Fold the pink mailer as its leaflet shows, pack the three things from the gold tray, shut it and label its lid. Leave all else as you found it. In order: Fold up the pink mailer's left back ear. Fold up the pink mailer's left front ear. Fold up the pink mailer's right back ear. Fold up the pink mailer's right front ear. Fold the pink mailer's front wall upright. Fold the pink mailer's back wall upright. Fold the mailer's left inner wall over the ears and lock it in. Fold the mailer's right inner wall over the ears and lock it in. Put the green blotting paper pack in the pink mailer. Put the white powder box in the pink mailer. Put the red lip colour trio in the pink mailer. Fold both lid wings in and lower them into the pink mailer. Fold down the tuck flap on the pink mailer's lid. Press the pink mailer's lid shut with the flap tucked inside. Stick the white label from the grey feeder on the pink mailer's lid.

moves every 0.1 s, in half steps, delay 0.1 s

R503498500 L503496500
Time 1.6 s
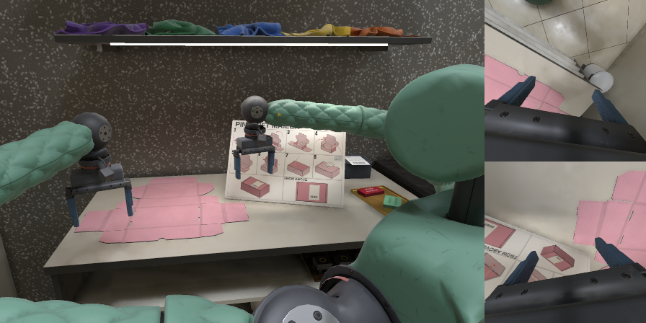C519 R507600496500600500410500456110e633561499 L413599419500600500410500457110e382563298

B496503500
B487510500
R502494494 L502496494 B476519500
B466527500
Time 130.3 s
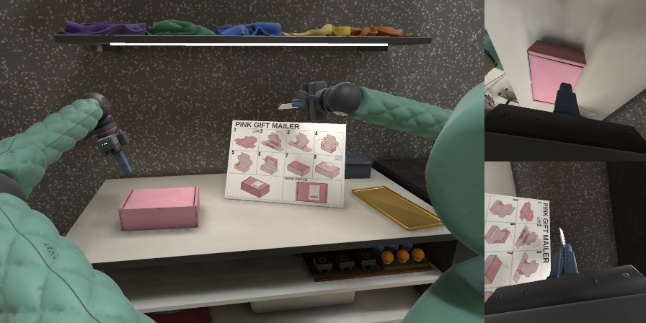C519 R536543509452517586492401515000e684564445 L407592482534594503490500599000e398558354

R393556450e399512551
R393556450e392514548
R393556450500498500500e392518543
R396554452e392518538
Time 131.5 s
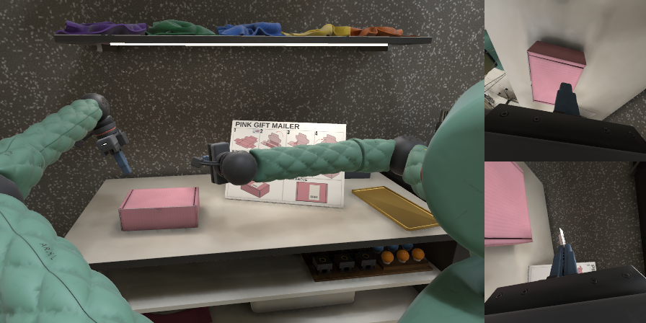C519 R465581478451517585491401515000e614572465 L407592481535594503490500599000e398558353

R407552458e387468483
R418550463e398480481
R445542477e426490483
R464536489e449496488
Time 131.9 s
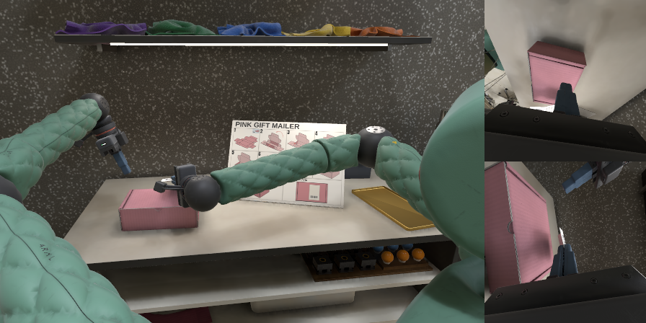C519 R442595468450517585491401514000e586563460 L407592481535594503490500599000e398558354

R485518497
R498502496
hold
hold
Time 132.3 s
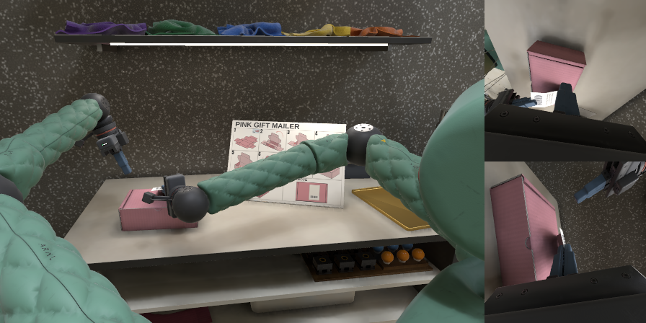C519 R438599467450517585491401515000e583562459 L407592481535594503490500599000e398558354

hold
hold
R503494500
hold
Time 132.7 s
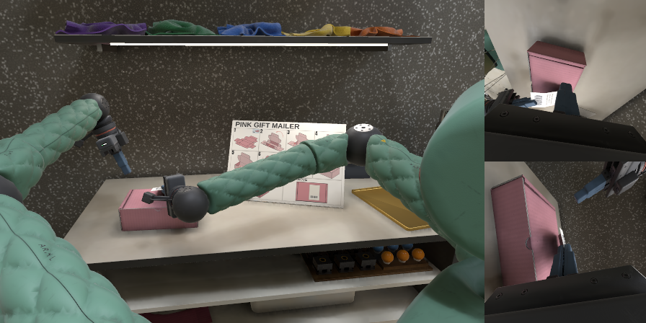C519 R438599467450517585491401515000e583562459 L407592481535594503490500599000e398558353

R502494497
hold
hold
hold
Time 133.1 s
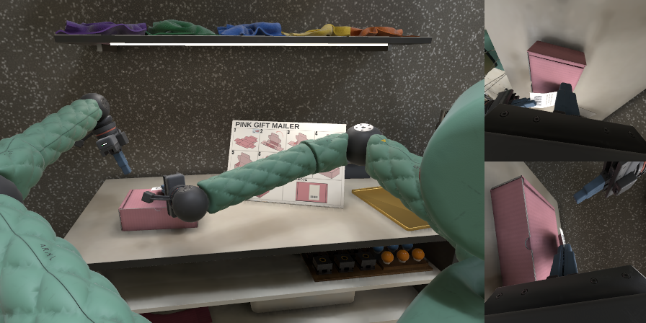C519 R438599467450517585491401515000e583562459 L407592481535594503490500599000e398558354

R503506500e493508500 L532506503499500512500
R504514498e491504499 L565518510498500523500
R507518497e490500497 L590524515496500529500
R507522497e488496496 L602528516497500532500
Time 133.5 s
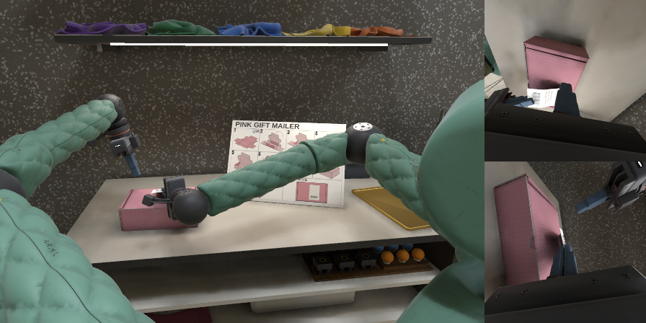C519 R439602467450517585491401515000e583561459 L418596483521598502490500599000e400555356

R504524498e484500496 L597532516497502532500
R502518497e485504497 L579538513497502528500
R501508498e491504499 L553544509500500517500
R501500498e493508500 L528548503500500510500
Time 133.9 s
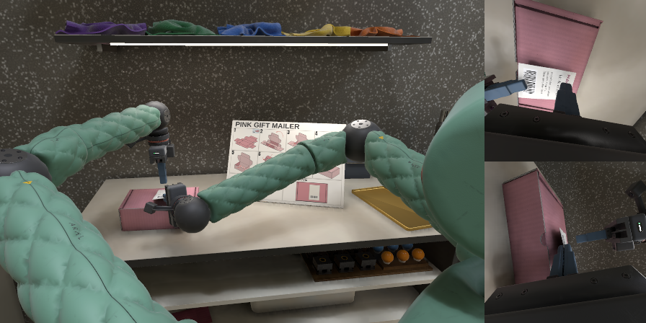C519 R439606467450517585491401515000e581559458 L436605487501600500490500600000e406552362

L508538499
R502496497500500500513 L506528499
L503512500
hold
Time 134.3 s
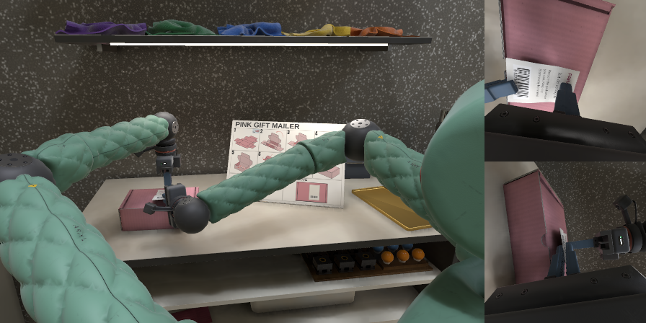C519 R439606467450517585491401515014e581559458 L436611487499600500490500600000e406554363

L503508500
R505498496
R513494482
R523490465500500500503 L503506500
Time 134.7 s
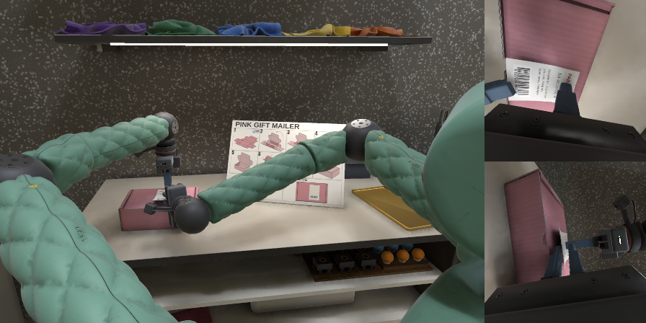C519 R440606465450517585491401515014e581558458 L436611487499600500490500600000e406554363

R533480447 L503494500
R542468439500500500518 L505482494
R554456433497500498500e520474500 L508480461e489496485
R565448434492502497517e533468499 L509488433e470496463
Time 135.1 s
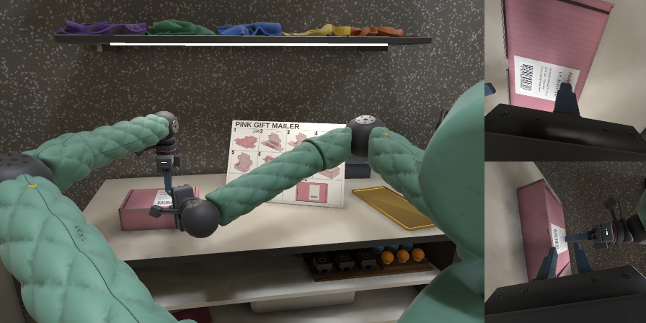C519 R448601453450519584490402516032e585554458 L437609484499600500491500600000e405553360

R584448455484502491500e565468505 L506508447e478510476
R597456486476500485511 L504524481
R596466507473500486500 L506522502
R578478512475500487500 L505508504
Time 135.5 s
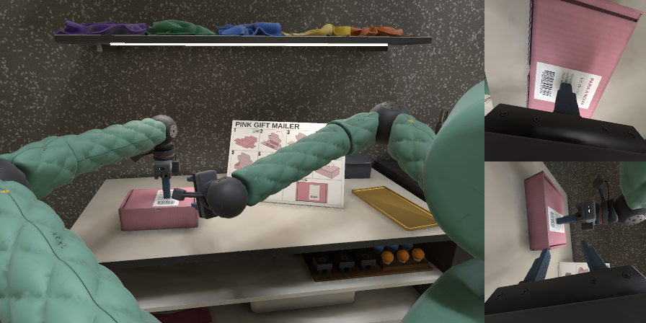C519 R465592447452533581483405528060e598547458 L437611477499600501491499600000e401553356

R544486507 L502496501
R513492502497500498500 L502482494
L504480464
L508486434e475496462
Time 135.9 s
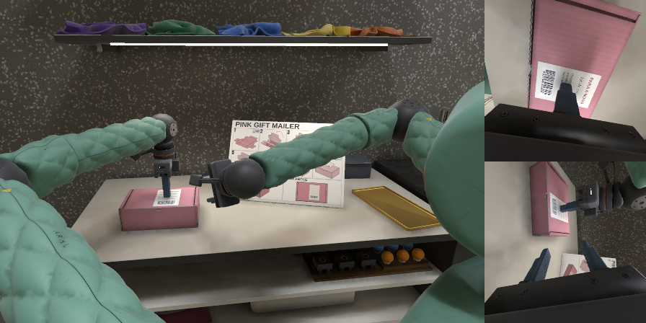C519 R473590448453542578479409536060e610545459 L438610476500600500491500600000e400553355

L506508447e482506474
L506524482
L504522501
L503510502
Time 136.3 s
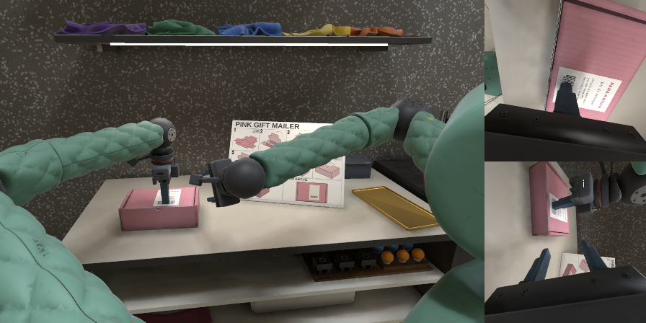C519 R473589448454542578479409536060e611545459 L438612467499600501491499600000e396552348

hold
hold
hold
hold
L496474499500500500510
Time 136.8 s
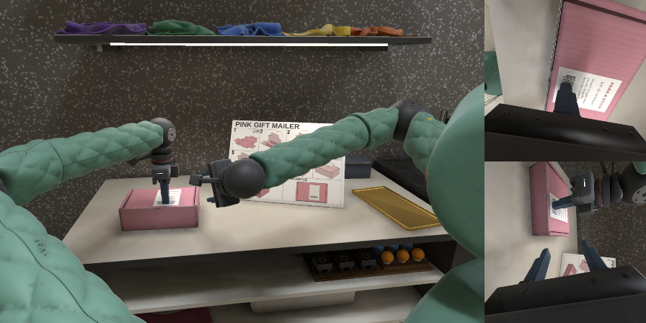C519 R473590448454542578479409536060e610546459 L439612467500600500491500600000e396553348

L484440496500500500527e506484502
L455416487e499474487
R504494495500500500500 L426416476500500500522e490482476
R504496495 L402428469e485492469
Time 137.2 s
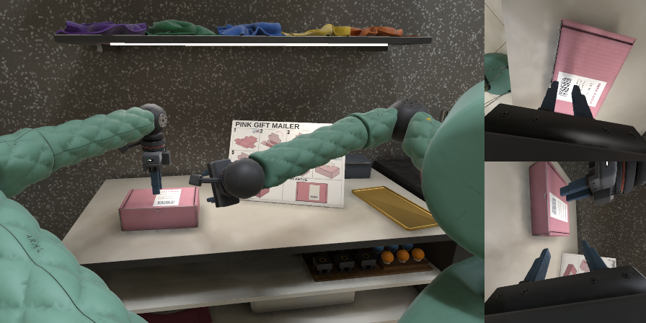C519 R473589448454542578479409536060e610545459 L428597465500600500491500600047e394547343

L389440469500500500513e483500468
L398452474e488500476
L419462479e494500488
L458476487
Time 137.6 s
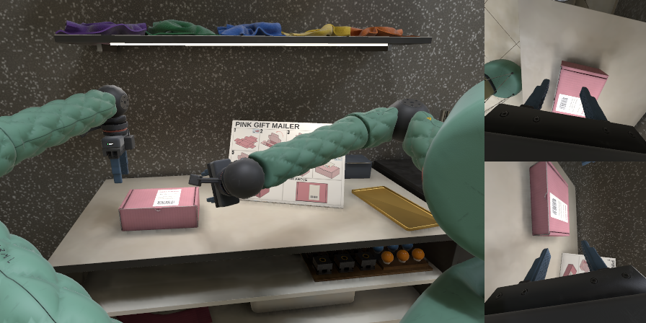C519 R473590448454542578478409536060e611545459 L408587460501600500491500600060e391546335

L491488496
hold
hold
hold
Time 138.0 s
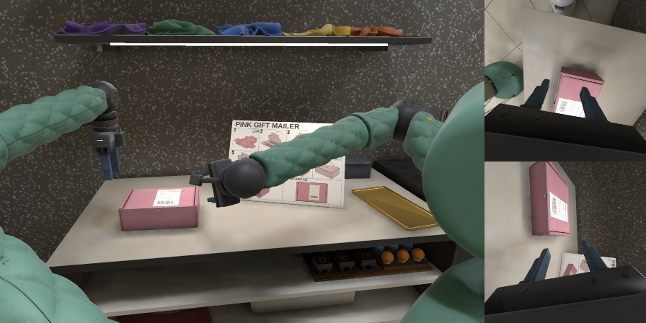C519 R473590448454542578478409536060e611545459 L404585459500600500491500600060e390545333

hold
L504496498
L507496497
hold
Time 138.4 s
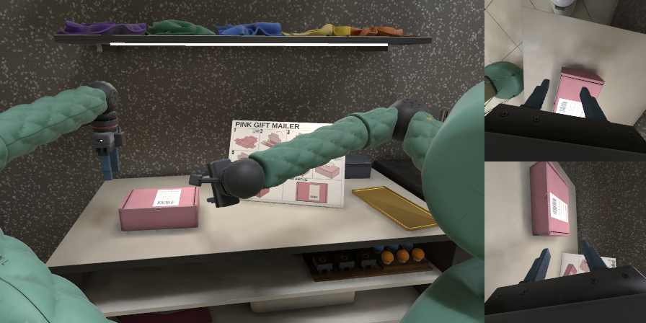C519 R473590448454542578478409536060e611545459 L404586459500600500491500600060e390545333

hold
L503496500
hold
hold
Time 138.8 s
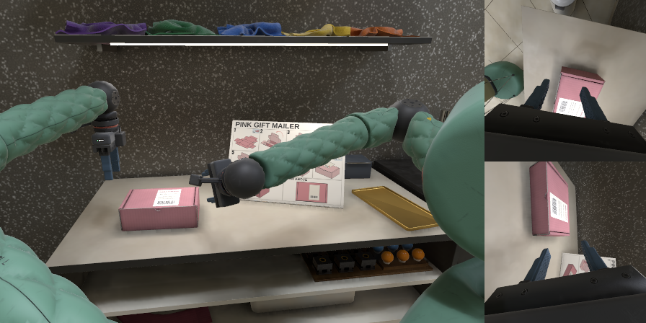C519 R473590448454542578478409536060e611545459 L405585459500600500491500600060e390545333

hold
hold
hold
hold
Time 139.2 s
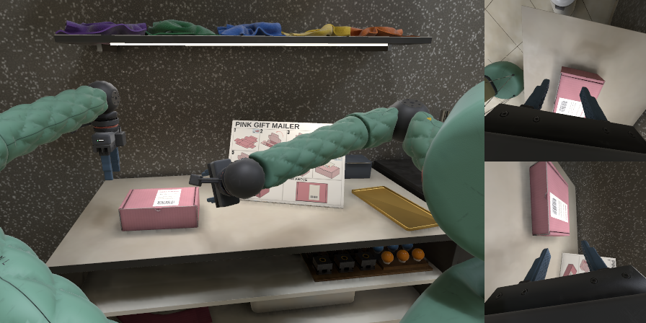C519 R473590448454542578478409536060e611545459 L405586459500600500491500600060e390545333

done
